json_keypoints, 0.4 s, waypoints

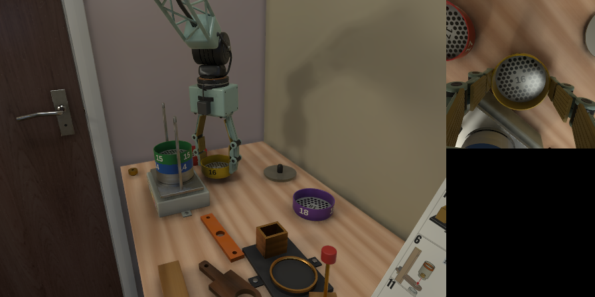R 686 804 855, 0 0 -100, 60 -80 0, 102. Camera 408 -43 1273, 31 87 -39, 94 -35 -3
{"arm": {"points": [685.8, 804.3, 975.3, 649.6, 852.8, 855.2, 722.9, 755.9, 855.4]}}

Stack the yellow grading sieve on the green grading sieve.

{"arm": {"points": [668.6, 787.1, 1118.8, 616.0, 812.2, 998.7, 721.5, 761.8, 998.9]}}
